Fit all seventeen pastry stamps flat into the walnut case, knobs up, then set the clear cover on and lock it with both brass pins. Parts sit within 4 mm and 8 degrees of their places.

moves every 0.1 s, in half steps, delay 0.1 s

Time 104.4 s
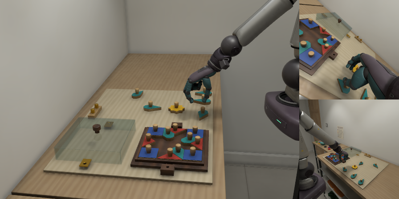C523 R541631548499600501401499515032t515523624i523570625m506571625r490540566l478540559e635520542

R521500574500494500500
R520500577500494500500
R521500578500494500500
R523500587500492500500
R530500611500490500500
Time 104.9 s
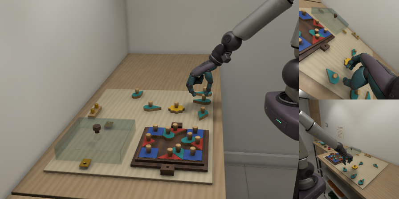C523 R546631564500600500401500511032t515523624i523570625m506571625r490540566l478540559e635520542

R535500635502490499500
R539502651502488499500
R541508650502488499500
R538518640500488500500e408516553
R533528619500490500500e412522563
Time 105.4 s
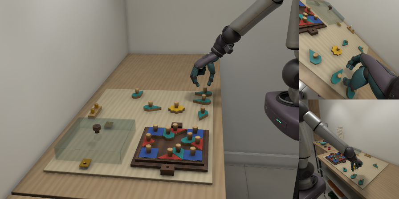C523 R553631590500600500400500504032t515523624i523570625m506571625r490540566l478540559e622521545

R523538584
R515538548
R507526520
hold
R503502500
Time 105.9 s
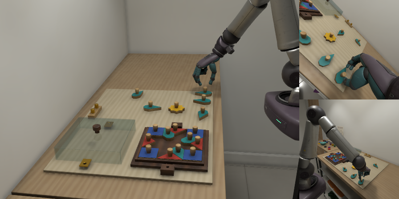C523 R559638611500600500400500498032t515523624i523570625m506571625r490540566l478540559e608525556

hold
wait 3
R500500497
hold
R500500497
hold
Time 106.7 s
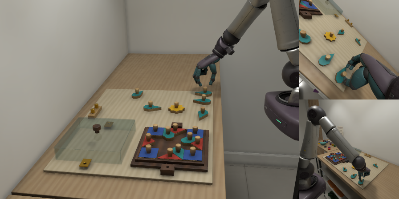C523 R559639611500600500400500498032t515523624i523570625m506571625r490540566l478540559e607525557

hold
R502514499t500504500i500496500m500495500
R503528500
R503534500t500504500i500495500m500495500
R503530500t500504500i500495500m500495500
R502518499i500495500m500495500
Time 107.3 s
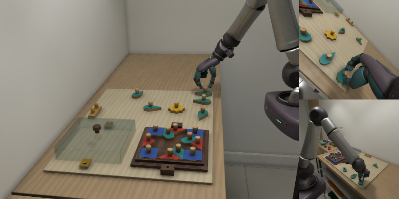C523 R559642611500600500400500498025t515526624i523567625m506566625r490540566l478540559e605526559

Rt499503500i500495500m500494500
Rt499503500i500495500m500494500
Rt500504500i500495500m500494500
Rt500504500i500495500m500494499
Rt500501500i500499500m500498499
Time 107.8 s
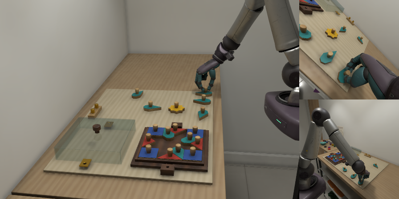C523 R559645611500600500400500498012t515531624i524559626m506558626r490540566l478540559e604527560

Rt501505498i500498499m500497498r500500499
R500494500t501510497i499497498m500496497r500500497l501500498
R500472497t501513496i499495498m500495497
R496444491500498500500t501511497r500500497l501500497
R484416464500496500500t501511497m499494498r500500497
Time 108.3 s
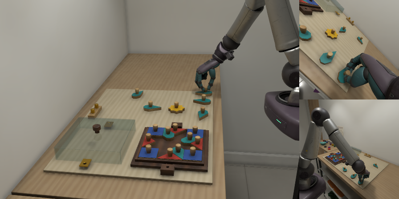C523 R559644611500600500400500498010t515532624i524558625m507557625r490540564l479540558e605526559

R468402434501494502500l500500498
R452414399501492502500r500500497l500500498
R442440377500490500500
R434468363500488500500t500511497i499494498m500495498r500500497l500501498
R432484359500488500500
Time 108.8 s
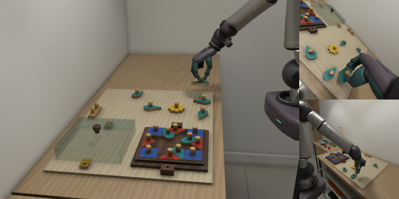C523 R551626595500600500400500493009t515532624i524558625m506556625r491540560l479540555e622521546

R431494358500488503500r499501498l500501498
R431498358500488503500
R429500356498488501500
R429498356498488501500r500501499l500501498
R429498356498488501500
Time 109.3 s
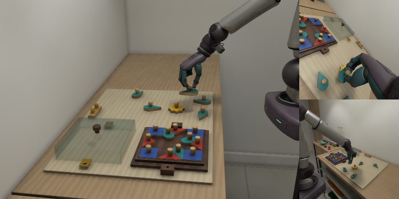C523 R534624563499600501401500484009t515533624i524558625m506556625r490541557l478541552e626520542

R431498358500490503500
R432498357500490503500r500502499
R431498355500488503500
R429498356498488501500
R431498358498488501500
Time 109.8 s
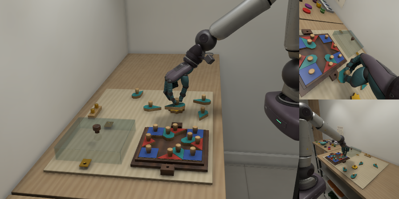C523 R518624530499600501403499475009t515533624i524558625m506556625r490543556l478542550e616522538

R431498358498488501500e440526430
R434504363500490503500e441532424
R446530383500492503500
R462560416501494502500
R480572455
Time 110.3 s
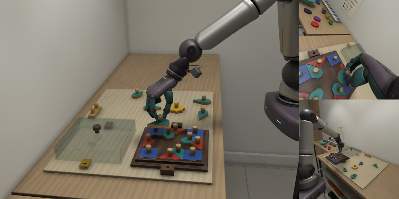C523 R502626499498600501406499467009t515533624i524558625m506556625r490543556l478542550e602528523

R491562484498498501500
R499538498
R502516503
hold
hold
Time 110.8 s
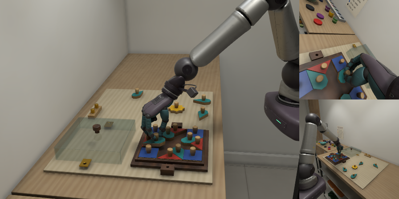C523 R499638493498600501406498465009t515533624i524558625m506556625r490543556l478542550e593533520

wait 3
R501498504
hold
hold
R502498503
hold
hold
R501500504500506500500
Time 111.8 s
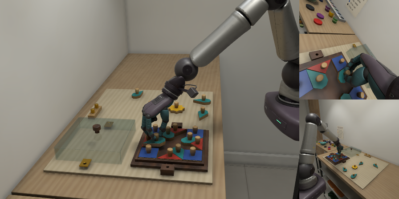C523 R499638493498600500406498465009t515533624i524558625m506556625r490543556l478542550e593532521

R501502504500510500500
hold
R502504503
R502510503
R501516502
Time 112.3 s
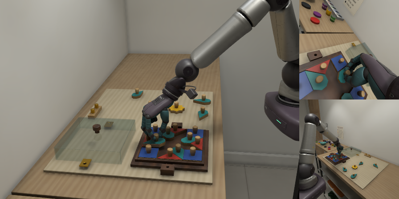C523 R499639494498600501405498469009t515533624i524558625m506556625r490543556l478542550e594533518

R498516501
R494514499
R494510502
R497506502
hold
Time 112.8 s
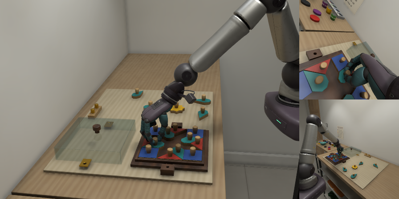C523 R498642494498600501405498469009t515533624i524558625m506556625r490543556l478542550e591534518

hold
Rt500508498m500497499
Rt500503499i500498499m500499499
R501498502t500499500i500501500m500501500
R501494502t500497500i500504500m500503500
R505474504t500495500i500505500m500505500
R512452513t500489500i500512500m500515500r500498504l500498504
R535442546500496500500t500494500i500509500m500512500l500499503
R561446579500490500500m500507500r500498507l501498505
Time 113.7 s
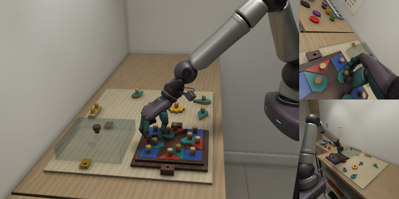C523 R498639494498600501405498469023t515526624i524564625m506564625r490543557l478541551e593533519

R581462607500488500500r500500504
R591476617499486498500r500500504l500500502
R595488619500484497500l500500502
R593494620500484497500r500500502
R596498621500484497500r500500502l500500502
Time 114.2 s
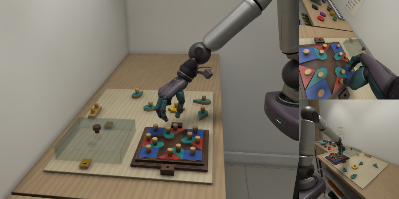C523 R515631516498600500408499461032t515523624i524570625m506571626r490541564l478540557e608524539

R594500622499484498500l500500502
R594504622499484498500r500499501
R592508619500484500500
R585518609502486499500
R575528594502488499500
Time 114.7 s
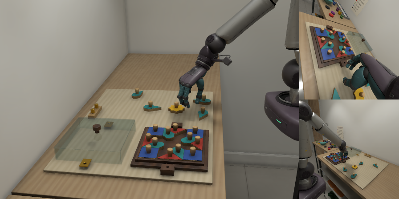C523 R537631542499600500413499450032t515523624i524570625m506571625r490540566l478539559e623521546

R553536568500492497500l501500500
R533540543
R515528521
R506514508502498499500
R502502503
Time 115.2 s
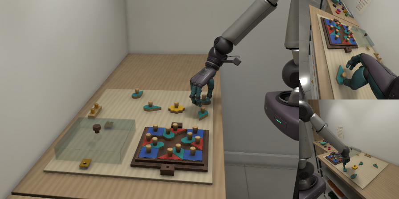C523 R548638556500600500416500445032t515523624i524570625m506571625r490540566l479539559e621521549

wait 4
R502500499
hold
hold
R500500500
hold
hold
R502514499t500504500i499496500m500495500e483502500
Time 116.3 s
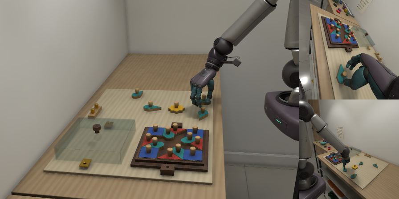C523 R548639557500600500417500445032t515523624i524570625m506571625r490540566l479539559e621521549

R502530499
R502536499t500504500i500496500m500495500
R501530502t500504500i500496500m500495500
R503516500i500496500m500495500
Rt500504500i500496500m500494500
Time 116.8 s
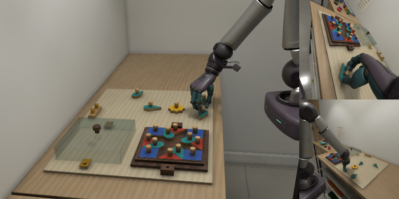C523 R548644556500600500417500445023t515527624i524566625m506565626r490540566l479539559e616522551

Rt500504500i500496500m500494500
Rt500504500i500496500m500494500
Rt500499500i500495500m500499499
Ri500495500
Ri500495500
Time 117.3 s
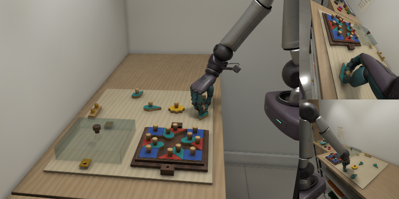C523 R548645556500600500417500445012t515531625i524559625m506558626r490540566l479539559e615522551

R500496500t500501500i500498500
R499472498t500507498i499499499m500498499
R495446489t501509498i499499499m500497499r500500497l500500498
R477424457500502500500t501506499
R456420421500504500500t501506499i500497499r500500497l500500497
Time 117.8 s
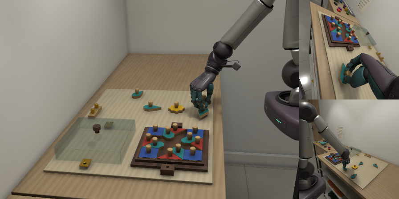C523 R547641556500600501417500445011t515531624i523557625m506558625r490540565l479539559e619521549

R437436388500506500500t500507499i499496499m500496499r500500497
R427456370498506501500t500507498r500500497l501500498
R420478360498506501500r500500497l501501498
R419490359500508503500t501508498i499496498m500496498r500500497l500501498
R421496358500508503500t501509498i499495498m500495498l500500498
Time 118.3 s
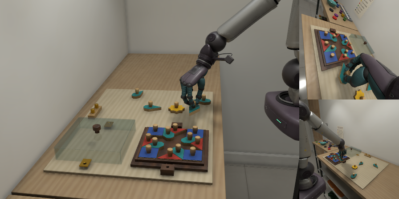C523 R533628532500600501415501448010t515532624i523557626m506558625r490540560l479540555e623520544

R421498358500508503500t501510497r500501498l500500498
R421502358498508501500t501511497m500495498l500501498
R422506359498506501500r499501498
R427518370500506503500r499501499l500501499
R437532388500506503500
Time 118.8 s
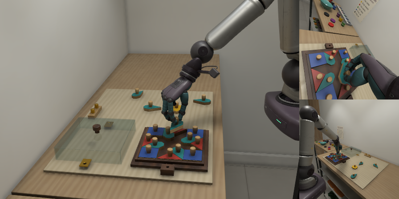C523 R515629500500600501412501452010t515532624i523557625m506558625r490541557l478541552e606524535

R458544424t500510497r500502499
R478546459
R492532489
Rt500506498i500496499m500496498
R502504503
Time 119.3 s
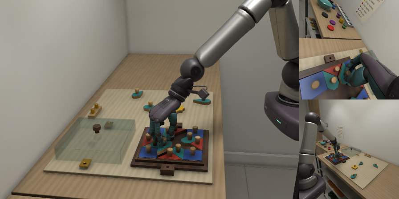C523 R505637484499600501411500455010t515532624i523557625m506558625r490543556l478542551e594531523

Rt500507498
Ri499497499
hold
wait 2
R502496503
hold
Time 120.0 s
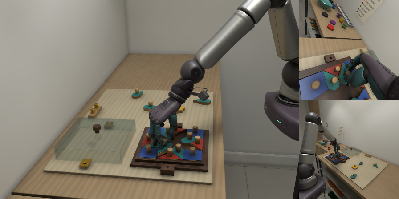C523 R505638484499600501411500455010t515531624i524556625m506557625r490543556l478542551e594531523

hold
hold
R501500502501502504500
R501502502503502508500
R503502500503500508500
R501502502
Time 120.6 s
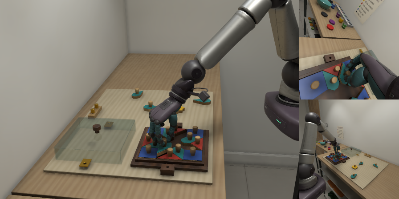C523 R505638484497600502411498455010t515531624i524556625m506557625r490543556l478542551e595531522

R501508502
R501514502
R500518500500502500500
R499516498
R500510497498504501500
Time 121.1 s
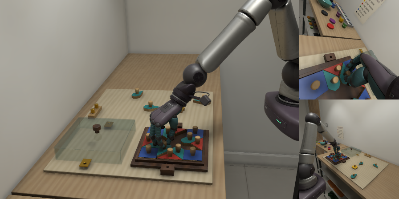C523 R505641484495600503411497455010t515531624i524556625m506557625r490543556l478542551e594532521

R502506499
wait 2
Rt501506498i500498499
R502500503t500502500i500499500m500499500
Rt500499500i500501500m500501500
R502494503t500497500i500503500m500503500
R502476506t500495500i500505500m500505500
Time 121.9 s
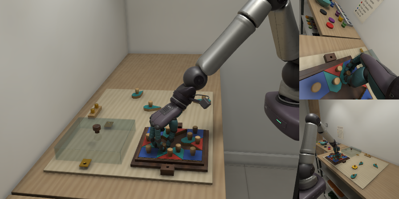C523 R505642483495600502410496457012t515531624i524557626m506558625r490543556l478542551e593533520

R500452517t500490500i500514500m500513500r500499502l500499501
R495442555t500495500i500512500m500510500r500498506l500498505
R489446599499502498500i500507500r500499504l500499504
R486462633499504496500r500499503e510482579
R484476646r500500502l500500502e504488581
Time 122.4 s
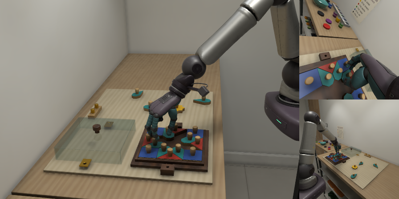C523 R504635489495600502410496457032t515523624i524570625m506570625r490541560l478540554e597529526

R486488650499504498500
R485494651499504498500r500500502
R484498654499504498500r500500502l501500502
R484498654498504497500r500500502
R484498654r500500502
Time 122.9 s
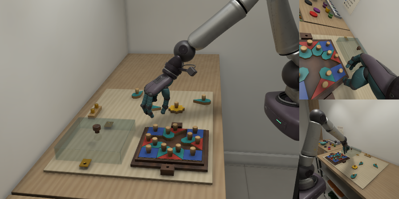C523 R501631521497600502409498460032t515523624i524570626m506570625r490541563l478540557e597528545

R486498653499504498500l500500501
R485502651500504497500r500499501l500499501
R485508648500504497500
R487516637499504498500
R490526620499504498500e473528551
